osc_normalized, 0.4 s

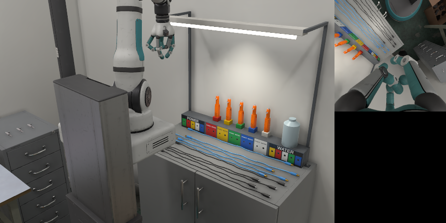R 453 251 503, 0 0 -100, 0 100 0, 39, tips 0 28 100, 13 -4 147, 16 22 108, -16 22 108, -13 -4 146. Base. Camera -586 -856 875, 63 67 -39, 72 -70 -3

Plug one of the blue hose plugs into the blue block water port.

[0.000, 0.000, -0.227, 0.000, 0.000, 0.000, 0.51, 0.000, 0.000, 0.000, 0.000, 0.000, 0.000, 0.000, 0.000, 0.000, 0.000, 0.000, 0.000, 0.000, 0.000, 0.000, 0.000, 0.000, 0.000]
